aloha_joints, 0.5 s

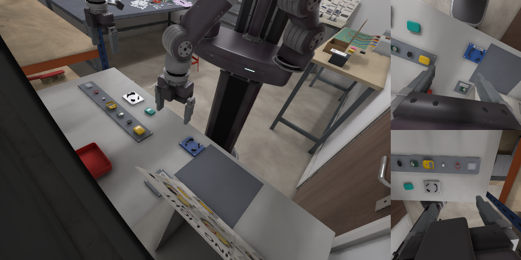R joints 44 27 14 99 0 41 -44, 352 -473 1054, 0 0 -100, 0 -100 0, 94. L joints -32 45 12 79 0 45 32, 467 -67 1005, 0 0 -100, 0 100 0, 94. Torso joints 800. Base. Camera 864 171 1414, -65 -25 -72, -48 86 14
[-0.559, 0.778, 0.204, 1.374, 0.000, 0.785, 0.559, 1.00, 0.772, 0.472, 0.241, 1.721, 0.000, 0.708, -0.772, 1.00, 0.800, 0.000, 0.000, 0.000]

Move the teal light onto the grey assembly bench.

[-0.598, 0.802, 0.209, 1.360, -0.001, 0.772, 0.523, 0.57, 0.773, 0.474, 0.240, 1.719, 0.000, 0.710, -0.773, 1.00, 0.800, 0.000, 0.000, 0.000]
